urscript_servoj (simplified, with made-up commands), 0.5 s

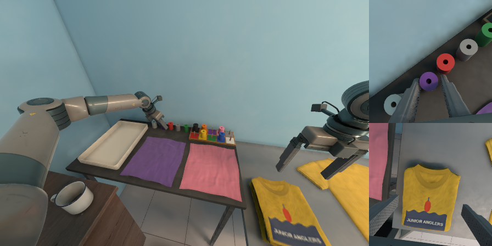R joints 104 64 -87 127 -75 98 -116, 457 -324 1009, 0 0 -100, 1 -100 0, 128. L joints 93 47 -102 87 -92 55 -169, 766 290 876, 38 -22 -90, -50 -87 0, 40. Torso joints 640. Base. Head 11 36. Camera 141 17 1381, 80 16 -58, 20 -98 0
right: servoj([1.8206, 1.1151, -1.5188, 2.2190, -1.3168, 1.7185, -2.0248])
right: rq_move(0)
left: servoj([1.6256, 0.8197, -1.7790, 1.5103, -1.6116, 0.9566, -2.9436])
left: rq_move(175)
set_torso([0.640])
set_base([0.000, 0.000, 0.0000])
set_head([0.1996, 0.6207])

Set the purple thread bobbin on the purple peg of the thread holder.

left: servoj([1.6252, 0.8201, -1.7773, 1.5072, -1.6058, 0.9588, -2.9547])
left: rq_move(195)
set_base([0.000, 0.000, -0.0002])
